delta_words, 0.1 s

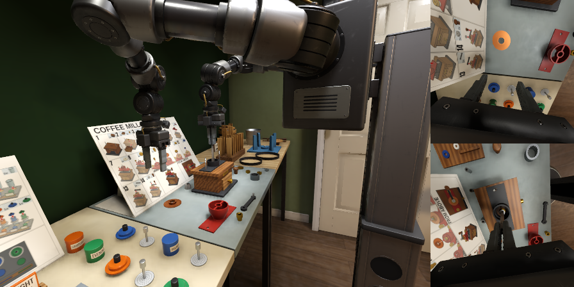R -21 161 856, 0 100 0, 89 0 -45, 6. L -210 195 633, 0 100 0, 85 0 -53, 63. Base. Camera 1227, -1 19 98, 100 4 0

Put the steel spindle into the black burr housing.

R down 4 close 5 L right 0 B500500500
